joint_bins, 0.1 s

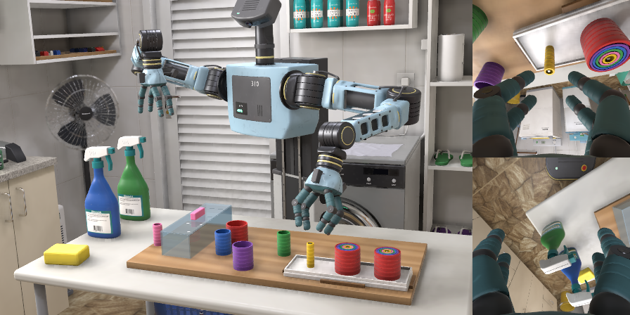R joints 113 52 -83 117 114 -105 -21, 373 -170 1168, 0 0 -100, 0 100 0, 112, tips 19 -66 131, 19 66 131, -19 66 131, -19 -66 131. L joints 104 114 -112 111 -104 56 101, 392 557 960, 47 10 -88, -19 98 0, 41, tips 18 28 131, 19 -28 131, -19 -28 131, -19 28 131. Torso joints 734. Base. Camera 1339 1514 1414, -59 -78 -21, -79 61 -4

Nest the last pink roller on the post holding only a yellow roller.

128 128 128 128 128 128 128 255 128 128 128 128 128 128 128 128 128 128 128 128 127 116 131 116 135 143 126 91 128 128 128 128 128 128 128 128 128 128 128 128 128 128 128 128
